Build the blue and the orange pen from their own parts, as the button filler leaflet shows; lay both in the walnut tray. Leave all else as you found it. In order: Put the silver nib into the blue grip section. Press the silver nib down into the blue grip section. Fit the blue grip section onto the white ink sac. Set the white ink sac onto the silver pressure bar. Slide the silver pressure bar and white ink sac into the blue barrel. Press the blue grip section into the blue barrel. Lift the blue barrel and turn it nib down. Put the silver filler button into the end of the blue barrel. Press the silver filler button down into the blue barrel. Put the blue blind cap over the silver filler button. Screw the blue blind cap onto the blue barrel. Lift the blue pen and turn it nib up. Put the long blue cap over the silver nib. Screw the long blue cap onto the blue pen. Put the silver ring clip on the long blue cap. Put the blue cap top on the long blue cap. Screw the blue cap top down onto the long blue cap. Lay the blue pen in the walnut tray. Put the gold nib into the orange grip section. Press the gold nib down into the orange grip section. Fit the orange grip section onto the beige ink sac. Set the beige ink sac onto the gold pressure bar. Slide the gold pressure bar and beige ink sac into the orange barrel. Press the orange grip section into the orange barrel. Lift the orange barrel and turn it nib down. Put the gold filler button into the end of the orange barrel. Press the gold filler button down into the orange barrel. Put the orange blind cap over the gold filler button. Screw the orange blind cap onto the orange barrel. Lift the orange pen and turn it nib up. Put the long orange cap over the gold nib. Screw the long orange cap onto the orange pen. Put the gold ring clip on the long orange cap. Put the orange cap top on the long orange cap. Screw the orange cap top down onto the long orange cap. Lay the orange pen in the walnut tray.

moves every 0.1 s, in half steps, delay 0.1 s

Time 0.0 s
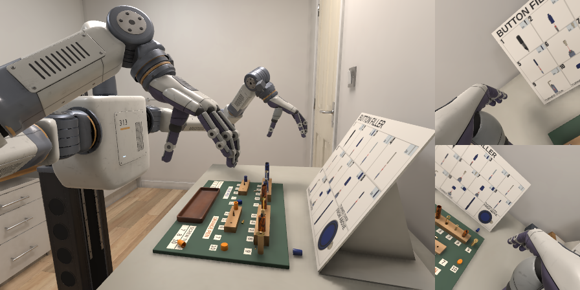C512 R490529353500600500598500478096t515488623i521606624m504606625r487607622l472604602e414522308 L558538470500600500402500522096t515512623i521394624m504394625r488393622l472396602e503532540

hold
R500496500 L500496500
R500486500e500486500 L500486500e500486500
R500474500e498472500 L500472500e500472500
R500462500e500460500 L500460500e500460500
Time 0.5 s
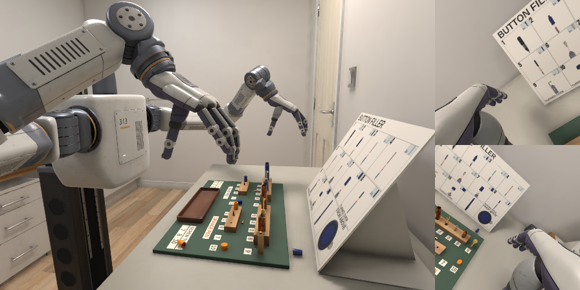C512 R490526353500600500598500478096t515488623i521606624m504606625r487607622l472604602e414519308 L558535470500600500402500522096t515512623i521394624m504394625r488393622l472396602e503529539

R500450500e504456501 L498450500e500454498
R500444500e506452501 L500444500e503448496
R500452500e504456501 L500452500e500454498
R500456500e500456500 L500458500e500458500
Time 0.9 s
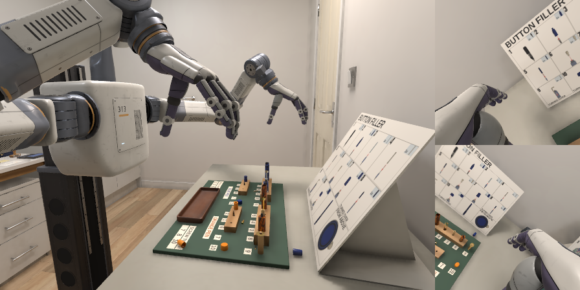C512 R490515353500600500598500478096t515488623i521606624m504606625r487607622l472604602e415510308 L558524470500600500402500522096t515512623i521394624m504394625r488393622l472396602e504519539

R500454500e500454500 L500456500e500456500
R500458500e498456500 L500458500e500456502
R500464500e500462500 L500462500e500462500
R500464500e500462500 L500462500e500462500
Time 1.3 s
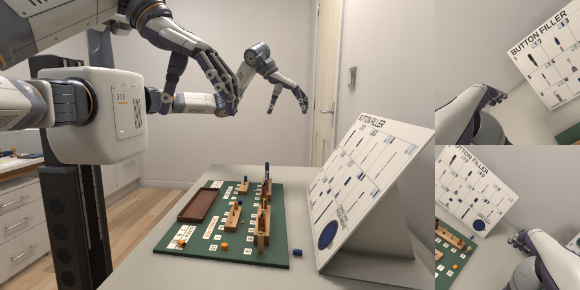C512 R490507353500600500598500478096t515488623i521606624m504606625r487607622l472604602e415503308 L558516470500600500402500522096t515512623i521394624m504394625r488393622l472396602e504512539

R500462500e500460500 L500462500e500462500
R500460500e500460500 L500460500e500460500
R500460500e500462500 L500460500e500460500
R500462500e500462500 L500462500e500462500
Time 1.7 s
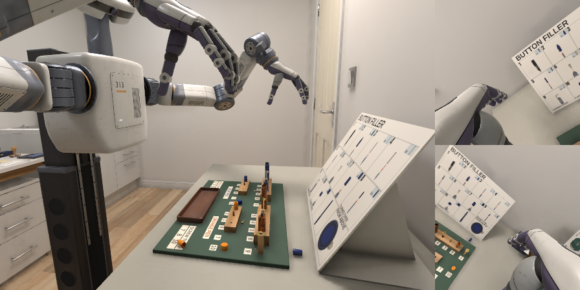C512 R490498353500600500598500478096t515488623i521606624m504606625r487607622l472604602e415492308 L558507470500600500402500522096t515512623i521394624m504394625r488393622l472396602e504502539

R500464500e500462500 L500464500e500464500
R500470500e496464499 L500470500e498466502
R500482500e492472499 L500482500e497474504
hold
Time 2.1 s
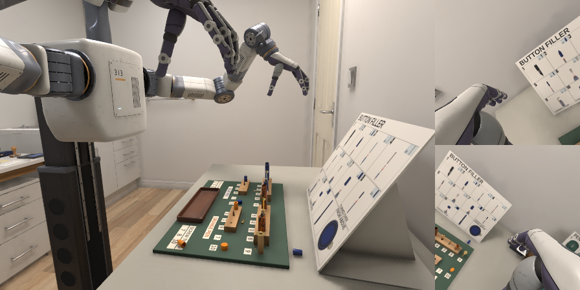C512 R490492353500600500598500478096t515488623i521606624m504606625r487607622l472604602e415487308 L558501470500600500402500522096t515512623i521394624m504394625r488393622l472396602e504496539

hold
hold
hold
hold
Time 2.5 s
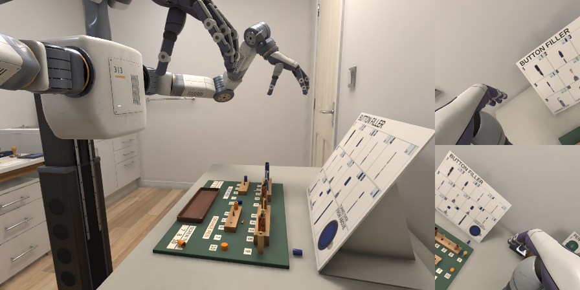C512 R490492353500600500598500478096t515488623i521606624m504606625r487607622l472604602e414485308 L558501470500600500402500522096t515512623i521394624m504394625r488393622l472396602e503495540

B500503500
B500515500
B500530500
R503496510 B500544500
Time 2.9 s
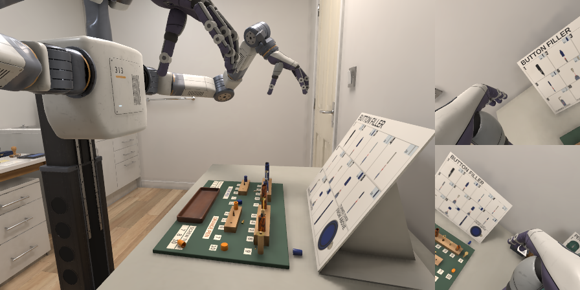C512 R491492355500600501598500478096t515488623i521606624m504606625r487607622l472604602e415485310 L559500472500600501402500522096t515512623i521394624m504394625r488393622l472396602e504495542

B500552500
B500552500
B500545500
B500530500
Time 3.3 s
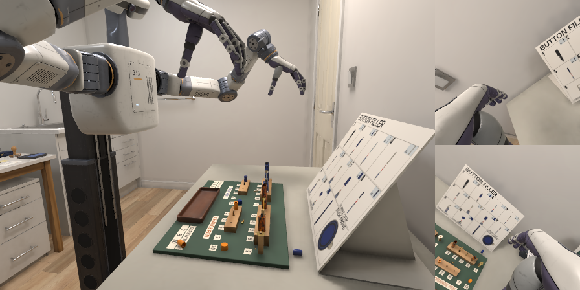C512 R496491379500600500598500478096t515488623i521606624m504606625r487607622l472604602e419485331 L564501496500600500402500522096t515512623i521394624m504394625r488393622l472396602e508495562

B500514500
hold
hold
hold
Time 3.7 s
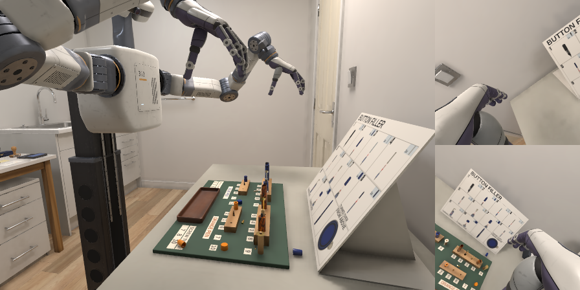C512 R497492384500600500598500478096t515488623i521606624m504606625r487607622l472604602e421485339 L565501501500600500402500522096t515512623i521394624m504394625r488393622l472396602e510495571

hold
hold
hold
hold
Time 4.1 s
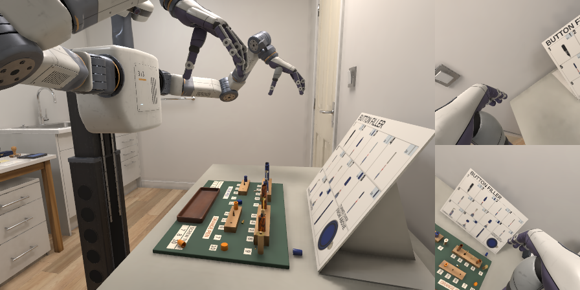C512 R497491384500600500598500478096t515488623i521606624m504606625r487607622l472604602e421485338 L565501501500600500402500522096t515512623i521394624m504394625r488393622l472396602e510495570

hold
hold
hold
hold
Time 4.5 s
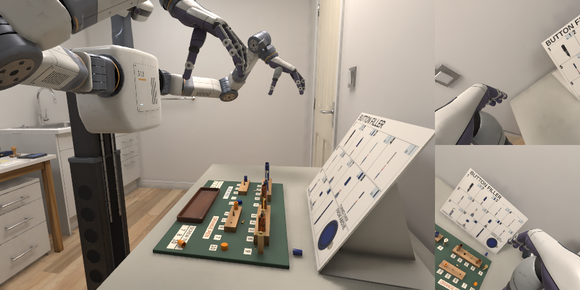C512 R497492384500600500598500478096t515488623i521606624m504606625r487607622l472604602e421485338 L565501500500600500402500522096t515512623i521394624m504394625r488393622l472396602e510495570

Li501500500r500505501
Lm501500500r500528499l501515506
Li502500500m502500500r501560478l505546502
Lr502559452l507563477
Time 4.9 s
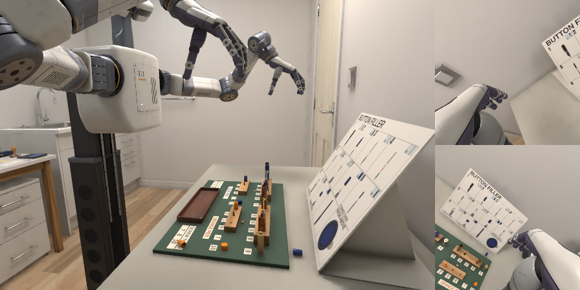C512 R497492384500600500598500478096t515488623i521606624m504606625r487607622l472604602e421485338 L565501500500600500402500522096t515512623i522395624m505394625r486426619l473415609e510495570

Lr504534448l506547454
Ll503519458
Ll500500480
Lr500499497l501500496
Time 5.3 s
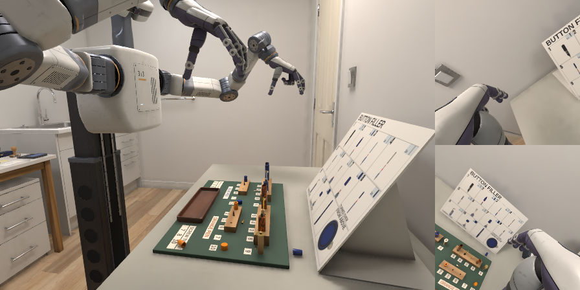C512 R497492384500600500598500478096t515488623i521606624m504606625r487607622l472604602e421485338 L565501500500600500402500522096t515512623i523394624m506394625r490460568l478462564e510495570

Ll501500498
Ri498500500m500487500r500495501 Lr500500499
Ri496500500m500461491r500472499l501485506 Ll500499497
Ri495500500m501444468r501440477l505454502 Ll500500499
Rm502454454r502442452l507437477 Ll500500499
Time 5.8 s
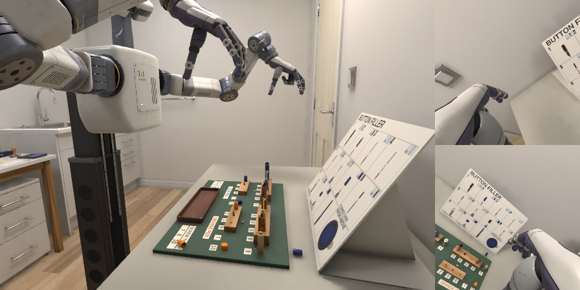C512 R497492384500600500598500478095t515488623i519606624m504590624r487597623l472601604e421485338 L565501500500600500402500522096t515512623i523394624m506394625r490460566l479461561e510495570

Ri498500500m502477460r505467448l506453454
Rm501494479r503492468l504482458
Rr500499492l500499479
Rr500500498l501500496
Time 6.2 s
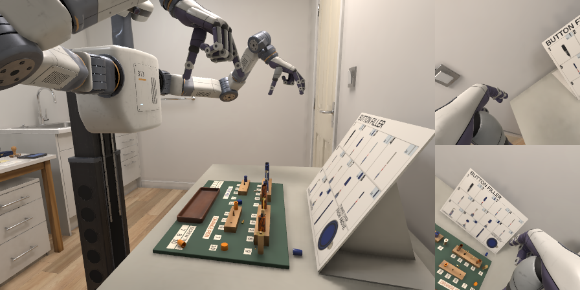C512 R497492384500600500598500478072t515488623i516605624m506544576r490540570l478538567e421485338 L565501500500600500402500522096t515512623i523394624m506394625r490460566l479461560e510495570

Rr499500498l501500497
L502504498500502498500
Rl500501498 L509512495501504496500
L515522492499506494500
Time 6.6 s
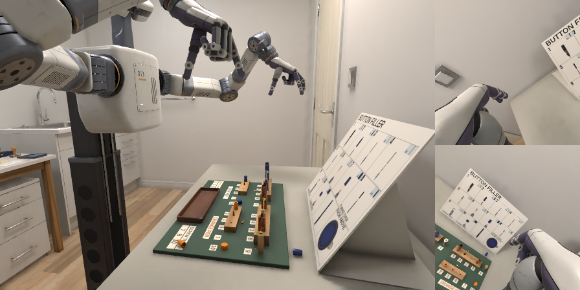C512 R497492384500600500598500478072t515488623i515605624m506544575r490540567l479539560e421485338 L566502500501600500403501523096t515512623i523394624m506394625r490460566l479461560e510495570

L520530489499510492500
L524538485500512488500e492514511
L527548482500516484500e490518513
L527556480501520480500e488526514
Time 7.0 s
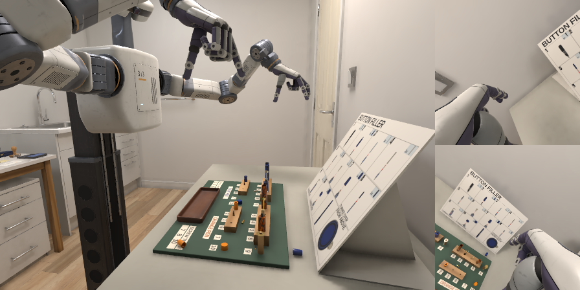C512 R497492384500600500598500478072t515488623i515605624m506544575r490540567l479539560e421485338 L571509497509600500406509531096t515512623i523394624m506394625r490460566l479461560e509499572

L529560478503524476500e486532516
L527562478504528472500e483532518
L525560479505534468500e478532523
L520554485508538461500e474530529
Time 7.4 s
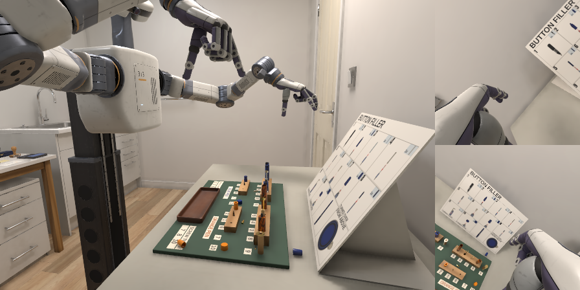C512 R497492384500600500598500478072t515488623i515605624m506544575r490540567l479539560e421485338 L577520492525597499415523547096t515512623i523394624m506394625r490460566l479461560e507504574

L514542488513542455500
L506534489515546450500
L497528490518548446500
L485524490518550444500
